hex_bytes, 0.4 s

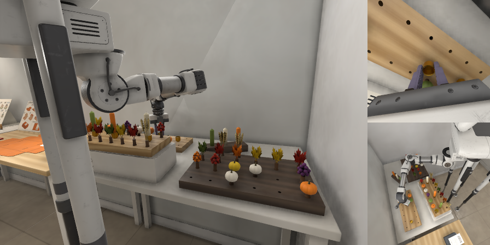R -159 314 1058, -1 100 0, 93 1 38, 27. Base. Camera 382, -1 23 97, 100 5 0

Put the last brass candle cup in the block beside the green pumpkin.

8057FF880800800800CD4800800800
